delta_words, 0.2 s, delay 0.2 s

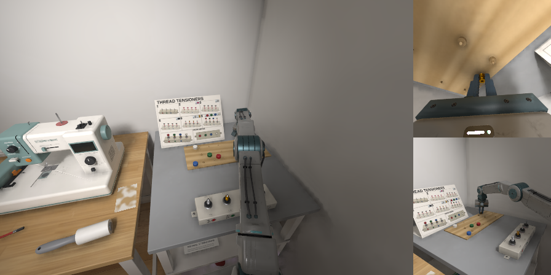R 239 606 850, 19 94 28, -80 -1 60, 13. Base. Camera 633, 0 57 82, 100 0 0

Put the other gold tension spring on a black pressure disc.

R left 7 up 48 near 32 tipaway 0 close 13 B500500500
